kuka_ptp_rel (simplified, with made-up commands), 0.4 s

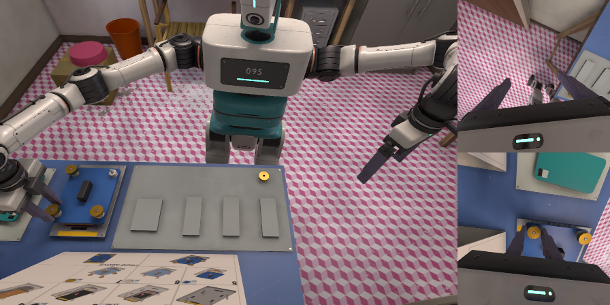R joints 90 49 -75 40 78 -99 76, 558 -531 70, 0 0 -100, -100 -8 0, 40. L joints 147 62 -126 102 -63 101 -110, 399 354 216, 0 0 -100, 58 -81 0, 128. Torso joints 390. Base. Camera 797 -23 743, -60 -4 -80, -10 99 3

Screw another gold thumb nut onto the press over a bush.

R: PTP_REL {A1 0.70, A2 0.15, A3 -1.87, A4 -0.03, A5 1.47, A6 0.50, A7 -47.72}
L: PTP_REL {A1 -0.01, A2 0.03, A3 -0.02, A4 0.06, A5 -0.03, A6 -0.04, A7 0.02}
